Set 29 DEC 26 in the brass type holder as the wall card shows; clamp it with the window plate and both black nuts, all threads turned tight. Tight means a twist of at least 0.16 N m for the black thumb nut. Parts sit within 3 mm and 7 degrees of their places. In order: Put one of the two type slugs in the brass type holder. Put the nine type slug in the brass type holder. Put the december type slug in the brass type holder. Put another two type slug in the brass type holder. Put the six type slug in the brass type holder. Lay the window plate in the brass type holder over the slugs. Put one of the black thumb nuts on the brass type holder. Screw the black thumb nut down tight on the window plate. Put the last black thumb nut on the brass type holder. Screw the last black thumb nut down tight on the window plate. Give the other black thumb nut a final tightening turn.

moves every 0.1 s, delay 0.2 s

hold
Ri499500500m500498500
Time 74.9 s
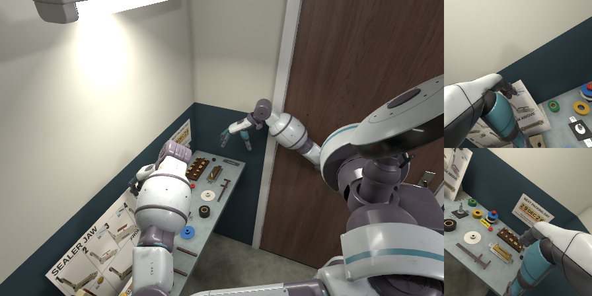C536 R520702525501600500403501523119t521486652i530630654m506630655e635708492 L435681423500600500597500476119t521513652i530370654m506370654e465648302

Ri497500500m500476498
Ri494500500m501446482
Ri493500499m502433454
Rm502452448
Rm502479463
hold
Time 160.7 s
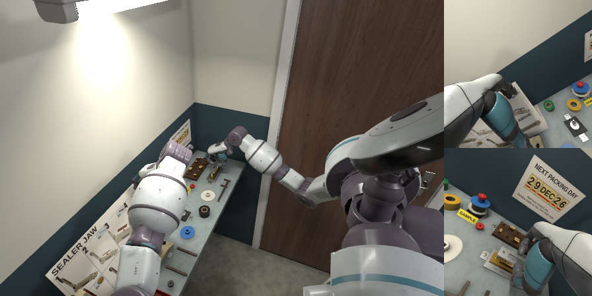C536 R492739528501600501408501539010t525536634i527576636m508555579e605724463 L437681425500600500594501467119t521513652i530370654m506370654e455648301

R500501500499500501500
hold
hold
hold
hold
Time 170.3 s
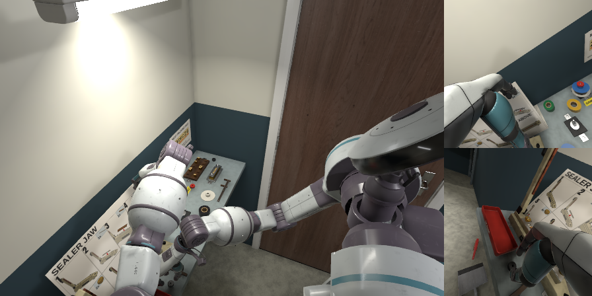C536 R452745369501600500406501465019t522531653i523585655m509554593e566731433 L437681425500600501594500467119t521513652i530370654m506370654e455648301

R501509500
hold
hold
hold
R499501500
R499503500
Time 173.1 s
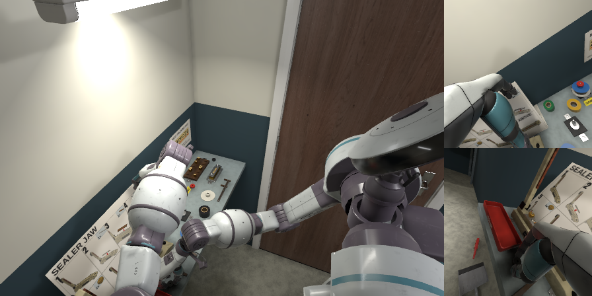C536 R452750369500600500406501465007t521539653i523578655m509554590e569732433 L437681425500600500594500467119t521513652i530370654m506370654e455648301

R500477499m500500496
R501476500m500500496
R502474504
R503475511m500500496
R508483527500504499500
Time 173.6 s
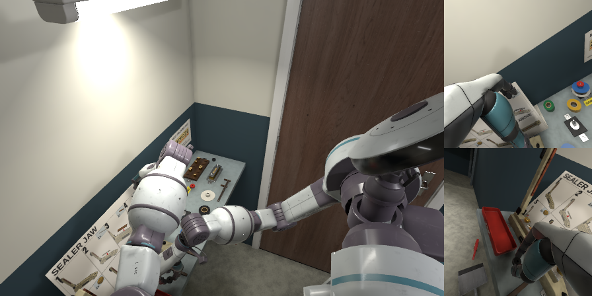C536 R452741370500600500406501465006t521539653i523577655m509554585e566730433 L437681425500600500594500467119t521513652i530370654m506370654e455648301

R514492541500507499500m500501497
R517498548500508500500
R518499550500507500500
R517500550500507500500m500501499
R517501550500508499500
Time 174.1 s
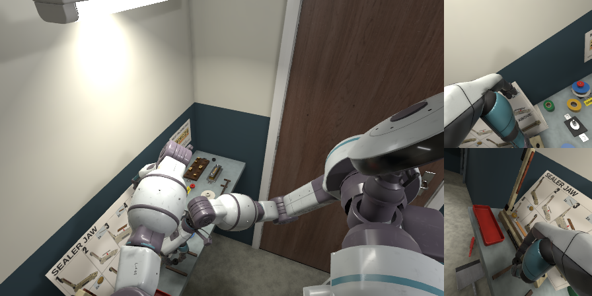C536 R457734385501600500404501473007t521539653i523577655m509555580e571729442 L437682425500600501594500467119t521513652i530370654m506370654e455648301

R517501550500508499500
R517500550501507500500
R517500550501507500500
R517500550500508500500
R517500550500508500500
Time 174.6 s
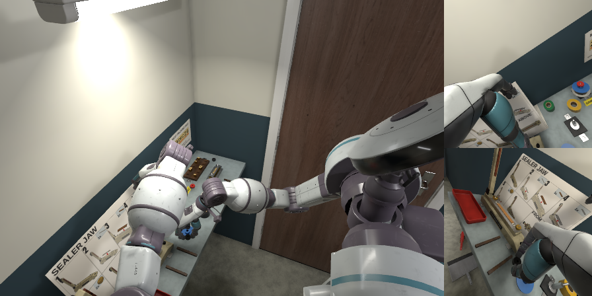C536 R466734409501600500401501485007t521539653i523577655m509556579e588726455 L437681425500600501594501467119t521513652i530370654m506370654e455648301

R516500550501508499500
R515500551501508499500
R514501551500508500500
R513501551500508500500
R512501551501508500500e521490512
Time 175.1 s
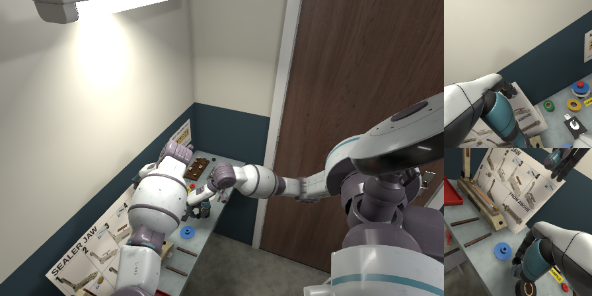C536 R476733439501600500400501501007t521539653i523577655m509556579e603721466 L437681425500600501594501467119t521513652i530370654m506370654e455648301

R510500552501507500500e518490511
R510500552500506500500
R508500552500507500500
R507500552501507500500
R506500552501507500500
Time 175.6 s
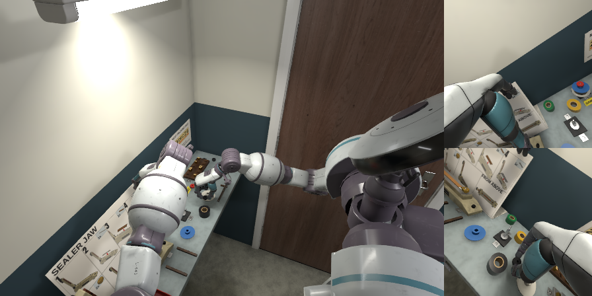C536 R482734467501600500401501514007t521539653i523577655m509556579e615715473 L437681425500600501594501467119t521513652i530370654m506370654e455648301

R506500553501507500500
R505501553501507500500
R505500552500507500500
R505500552500507500500
R504501548501507500500
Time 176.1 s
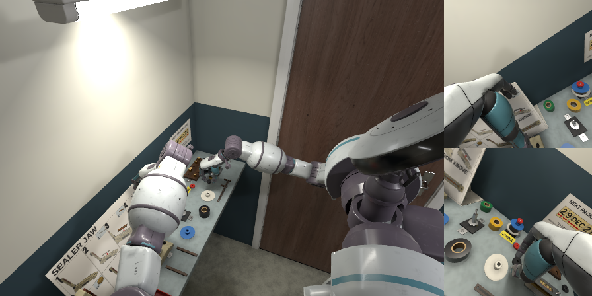C536 R485734495501600500404501527007t521539653i523577655m509556579e619709479 L437681425500600501594501467119t521513652i530370654m506370654e455648301

R503506535501505500500
R502511520501503500500
R501509508t502510497i501491498
R500504502
hold
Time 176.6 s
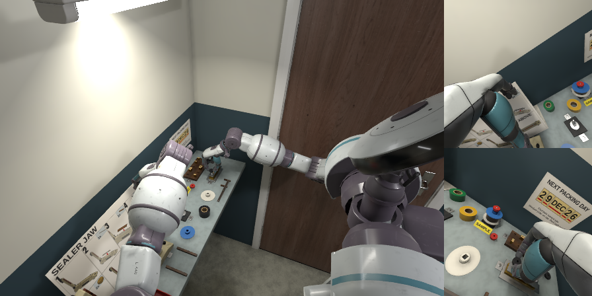C536 R487736516501600499407501536007t521539653i523577655m509556579e619706482 L437681425500600500594501467119t521513652i530370654m506370654e455648301

hold
hold
R500500499
R501501498501500500500e501504497
R503502498502501500500
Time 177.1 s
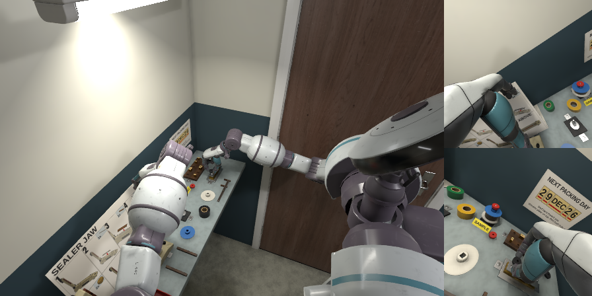C536 R487737517501600500407501536007t522540653i523578655m509556579e619706482 L437681425500600500594500467119t521513652i530370654m506370654e455648301

R502504499
R501504500501500500500
R500506500
R500506500
R500505500
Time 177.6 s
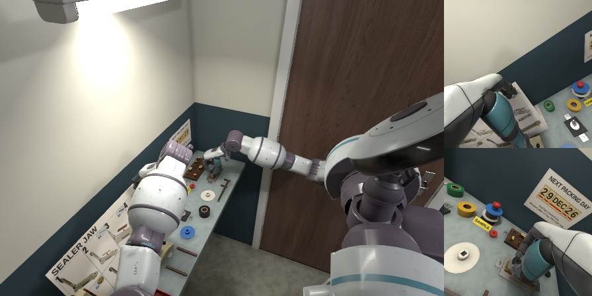C536 R487738516501600502407500537007t522540653i523578655m509556579e620708481 L437681425500600501594501467119t521513652i530370654m506370654e455648301

R500505500
hold
hold
hold
Rt501506499i501493498
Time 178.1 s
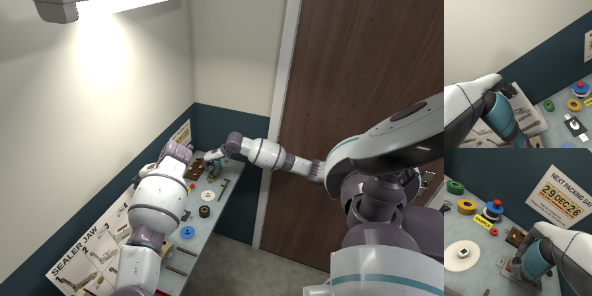C536 R487741516501600502407500537008t521539653i523579655m509556579e620708480 L437681425500600500594500467119t521513652i530370654m506370654e455649301

Rt500502500i500498500
Rt500499500i500501500
hold
Rt500499500i500501500
Ri500501500
Rt501497500i500503500
Rt500496500i499504500
Rt500497500m500500502
Ri500501500m500499507
Rt500499500m500500507
Ri500499499m500501506
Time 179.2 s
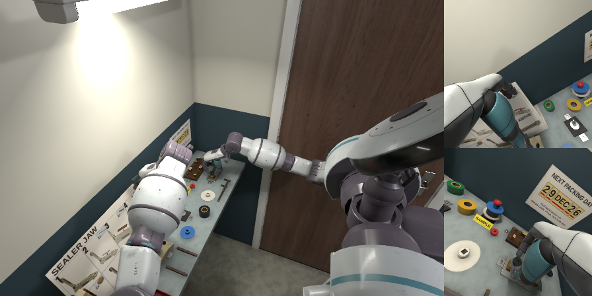C536 R487741516501600502407500537014t521535653i523583655m509556579e620708480 L437681425500600500594500467119t521513652i530370654m506370654e455649301

R501500497m500501505
R503500485499500500500m500500503
R506500478498500500500m500500503
R508499493m500500502
R510499515m500500502
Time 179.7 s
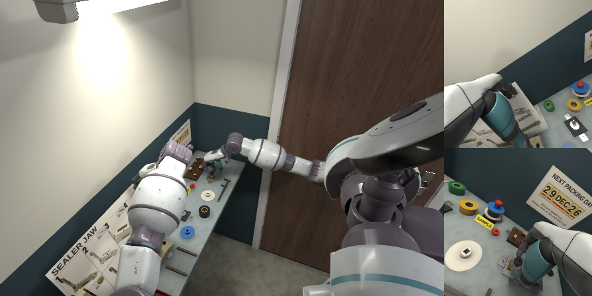C536 R488741515501600502407500537015t521534653i523583655m509556588e621709479 L437681425500600500594500467119t521513652i530370654m506370654e455648301

R511500526m500500502
R509500531i499497500m500499502
R493501526i499490499
R475500516i500491499
R474499497i500498500
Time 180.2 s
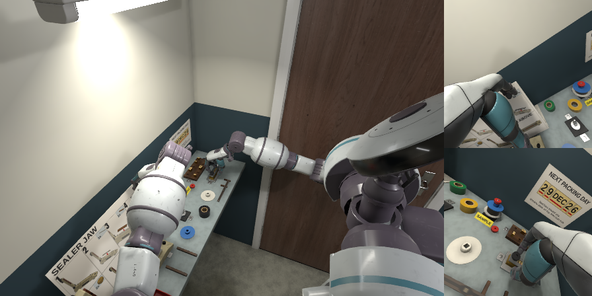C536 R492741518501600501407501536018t521534653i522588655m509555592e624707481 L436682425500600501594500467119t521513652i530370654m506370654e455649301

R482500481i500501500
R487499473
R492499472t508504500
R509500475t512512500
R525501485t506509499
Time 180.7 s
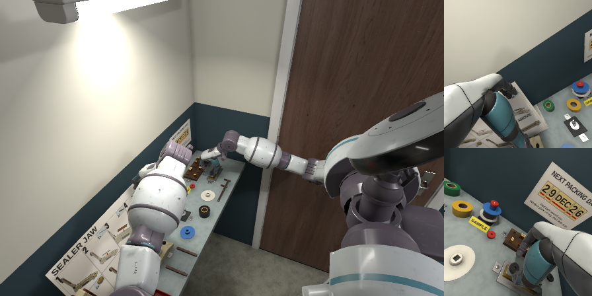C536 R483741517502600501407501537025t512523654i523582655m509555593e615708481 L437682425500600500594500467119t521513652i530370654m506370654e454649302

R525501503t501502500
R517500519t498499500
R512500526
R509501530
R492502525i499489498
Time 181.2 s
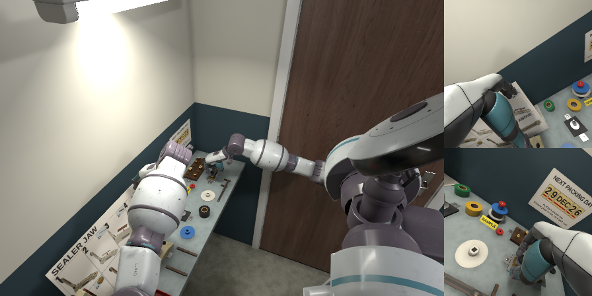C536 R490741512500600501407500536016t523534653i524586656m509554593e624708480 L437681425500600501594501467119t521513652i530370654m506370654e455648301

R474500515i500492499
R473498497i500499500
R482500481
R488500473
R492500471t509504500
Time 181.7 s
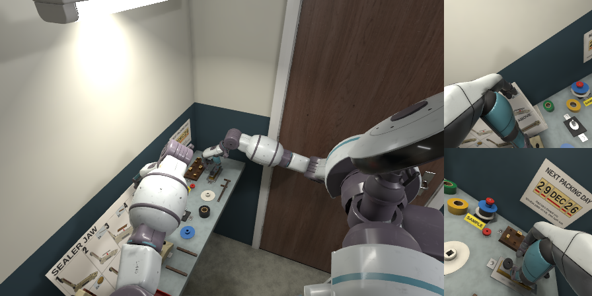C536 R485741522501600500407501537015t520533653i523581655m509554593e616706483 L437681425499600500594501467119t521513652i530370654m506370654e455648302

R508500475t512511499e512508490
R525501485t506510499
R526501503t500502500
R518500519
R512500526t498498500
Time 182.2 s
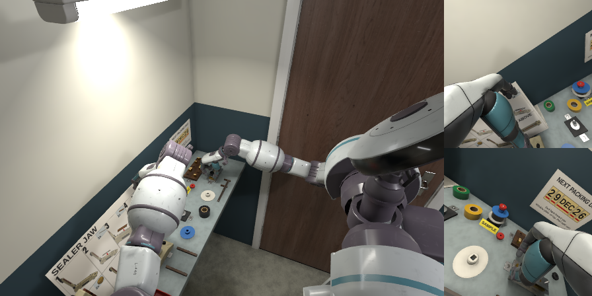C536 R485741510501600501407500537015t523533653i523582655m509554593e621709479 L437681425500600501594501467119t521513652i530370654m506370654e455648301

R508501530
R491502525i499489498
R474500515i500492498
R474498496i500499500
R482500480
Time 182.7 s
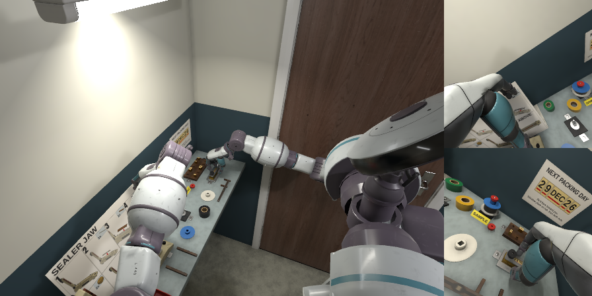C536 R491742521501600500407501537015t522533653i523583655m509554593e623706482 L437682425500600500594500467119t521513652i530370654m506370654e455649301

R487500473
R491499472t508504500
R508500475t511511500
R525501485t505509499
R526501503t501502500
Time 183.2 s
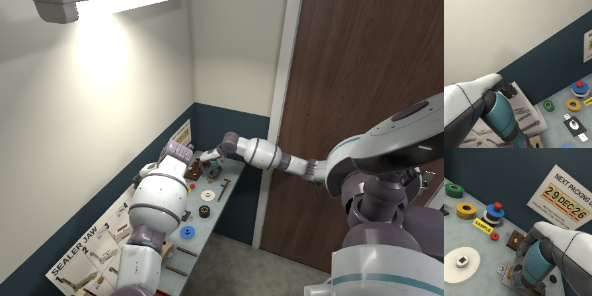C536 R482741514501600501407501537021t519527654i523583655m509554593e615708480 L437681425500600500594501467119t521513652i530370654m506370654e455648301

R517499519t499500500
R512500526t498499500
R509501530
R492502525t499499500i500489498
R474500515
